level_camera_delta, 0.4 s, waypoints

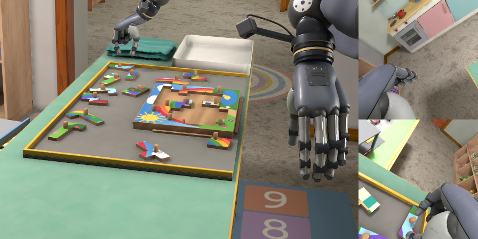R -153 517 1912, -1 100 0, -96 -1 27, 17, tips 15 25 125, 15 69 125, 6 44 74, -10 41 66, -21 39 59. L 200 364 807, 0 100 0, -2 0 100, 96, tips 15 12 123, 21 -106 124, 4 -106 125, -13 -107 122, -28 -104 102. Base. Camera 595, 2 37 93, 100 -5 0

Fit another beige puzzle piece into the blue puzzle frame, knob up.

R480520521500526499501t500500499i500500500m500500500r500500500l500500500 L500500500
